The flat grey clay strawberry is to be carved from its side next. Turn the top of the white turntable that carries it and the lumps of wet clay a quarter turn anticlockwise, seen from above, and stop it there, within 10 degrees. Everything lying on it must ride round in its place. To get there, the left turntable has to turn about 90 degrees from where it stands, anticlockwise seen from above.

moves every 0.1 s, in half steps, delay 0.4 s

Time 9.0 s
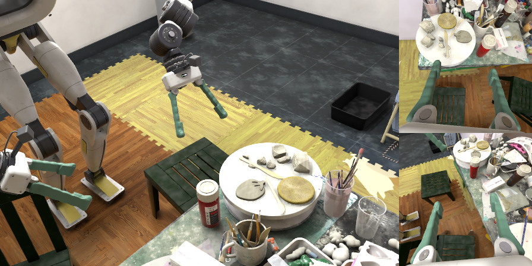C538 R418661403567568530549490413124e299580401 L487671461533577446415500447124e475613582

done
